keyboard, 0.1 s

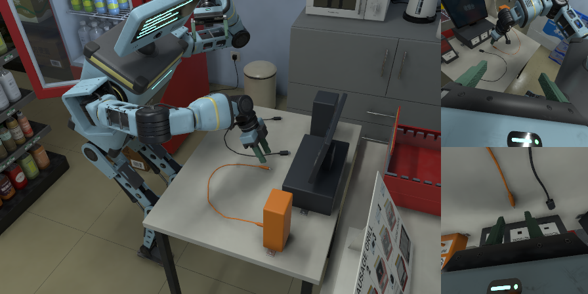R 97 913 1042, 39 90 -17, 38 0 92, 42. L -78 638 1426, 6 50 -86, -100 0 -7, 110. Base. Camera 979, -4 64 77, 100 6 0

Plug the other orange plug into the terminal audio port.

R> a1 f9
